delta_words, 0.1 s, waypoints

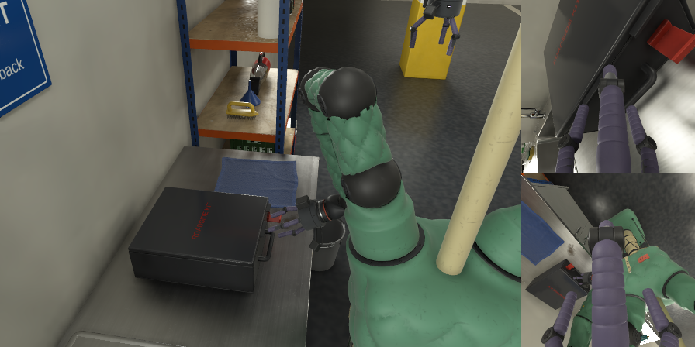R 477 329 1094, 0 100 0, 99 0 -16, 102. L 50 807 898, -86 50 14, 38 43 82, 60. Camera 927, 0 56 83, 100 0 0

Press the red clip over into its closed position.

R away 1 tipaway 0 L right 15 down 14 away 24 tipright 1 open 2
